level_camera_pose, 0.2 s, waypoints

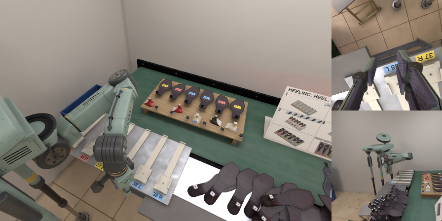R -127 635 248, 0 100 -1, -70 0 71, 32. Base. Camera 783, 2 70 71, 100 -3 0
R468659312500600499430500571032 B500500500

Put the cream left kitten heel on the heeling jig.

R476659322500600500428500569032
